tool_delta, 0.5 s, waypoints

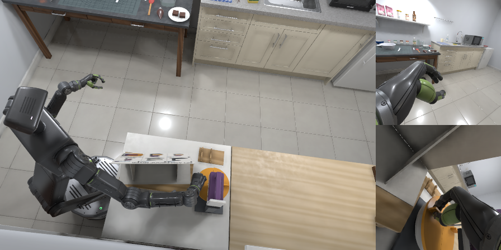R 176 1370 337, 39 92 10, 10 -15 98, 3, tips 15 36 124, 23 54 125, 6 55 125, -10 43 56, -22 42 51. L -466 1312 953, 77 63 4, -19 29 -94, 26, tips 15 -26 124, 24 -67 125, 7 -67 126, -10 -40 66, -21 -39 60. Base. Camera 2295, 7 89 46, 100 -8 0

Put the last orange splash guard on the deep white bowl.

R500497500500500500497t502518494i498490496m499493496r500499500l500500500 L500501499500500500501t500500500i500500500m500500500r500500500l501500499 B500500500
